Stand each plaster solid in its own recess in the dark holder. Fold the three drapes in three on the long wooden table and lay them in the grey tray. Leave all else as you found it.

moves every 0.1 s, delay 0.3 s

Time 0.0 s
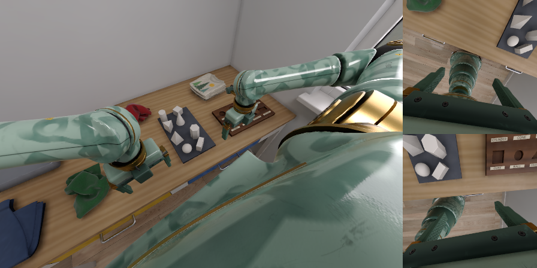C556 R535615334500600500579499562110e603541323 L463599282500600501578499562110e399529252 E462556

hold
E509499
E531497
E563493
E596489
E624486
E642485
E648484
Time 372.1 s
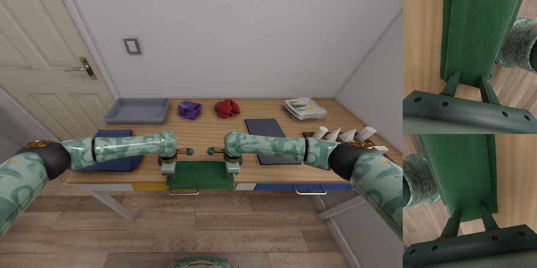C546 R530644329500600503500497600044e591567294 L468644330500600503500503400044e407566294 E500546

R500490485515499500500 L501490485515500500500
R500492484516499500500 L500492484516500500500
R500494483515500500500 L500494483515500500500
R499494483515500501503 L500494484515500500504
R500496484515500500500 L500495485516500500500
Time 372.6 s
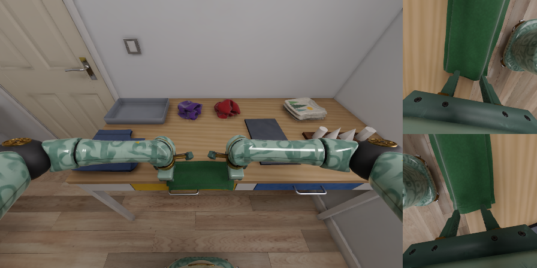C546 R530636323500597525499475597047e599566291 L469636323500597525500525403047e400564292 E500546

R500498485516500500500 L501498485516500500500
R500502486516500500500 L500502486515500500500
R500505487516500500500 L500505487515500500500
R500506487515500501500 L500506488516500500500
R499507487515500501504e496520489 L501507487516500500503
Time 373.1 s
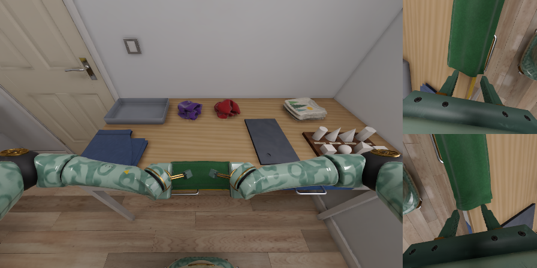C546 R530634315500586551500449586050e601572287 L469634315500586551500551414051e398571287 E500546

R500507487516500500500e494521488 L501507487516500500500
R500507487516500500500e493522487 L500507487516500500500
R500507487516500500500 L499507488516500500500
R500508489516500500500 L500507489515500500500
R500509491516500500500 L500509492515500500500e509517489
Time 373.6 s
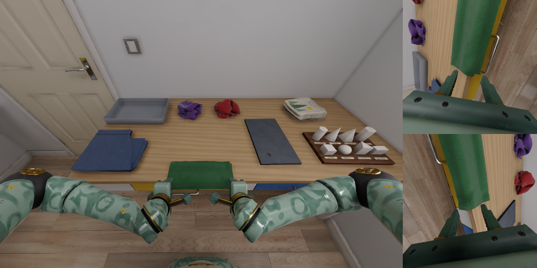C546 R530638308500568573500427568050e599583280 L469638309500568574500574432054e400583280 E500546

R500511494515500500500 L500511494516500500500e510516490
R500513498515500501500 L500513498516500500500
R500514501515500501500 L500514501515500500500
R500513502514500500500 L501513502514500499500
R500511502512500500500 L500511501512501500500
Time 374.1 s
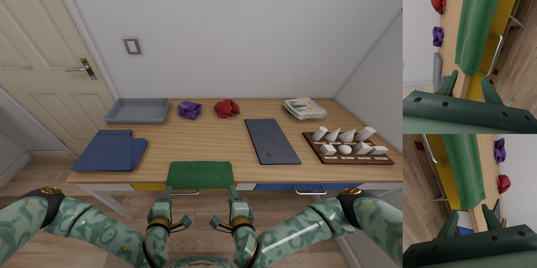C546 R530643304500544590500410544054e595593273 L469643304500544590500590456054e405593274 E500546

R500509501509500500500 L500509501509501500500
R500506501506500500500 L500506501506500500500
R500503501 L500503500
hold
hold
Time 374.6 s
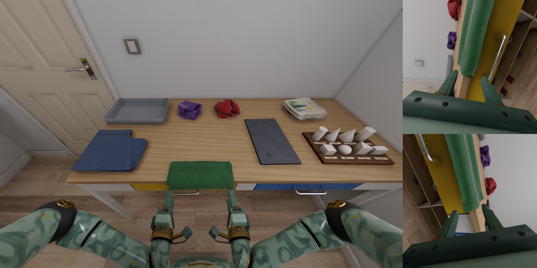C546 R530649305500524597500403524054e590599269 L469649305501524597500597476054e409598270 E500546

L500500500
hold
hold
R500500500 L500500501
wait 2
R500500500
hold
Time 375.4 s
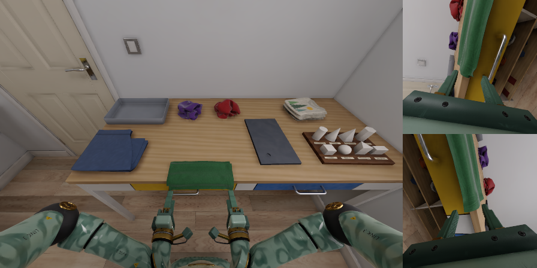C546 R530649305500523597500403523054e590599269 L469649306500523597500597477054e410599270 E500546

hold
R499499503505501500506e494502501 L500500503504500500506
R499499506509501500508 L500500506509500500508
R499502511511500500500 L500502510511500500500
R500504515510500501500 L500504514510500500500
R500503520506500500500 L501503520507500500500e511500508
R500501523502500500500 L500502523e508495513
